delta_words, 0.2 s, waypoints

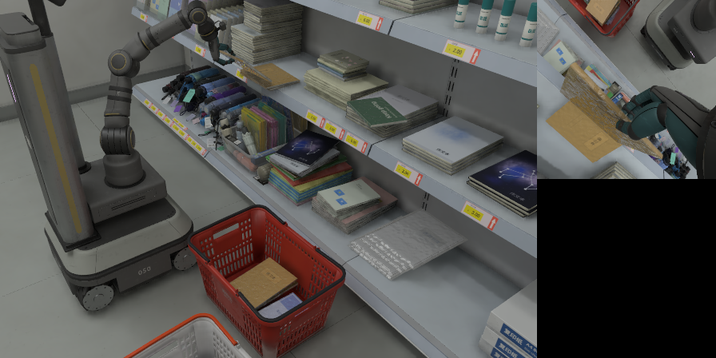R -134 641 1752, 74 44 51, -36 90 -25, 5, tips 12 33 103, 18 50 104, 4 51 105. Base. Camera 1378, 0 56 83, 100 0 0

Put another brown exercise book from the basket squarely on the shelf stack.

R right 12 down 16 away 13 tipaway 5 ccw 1 tipright 8 close 5t500516492i499490496m500494498 B500500500
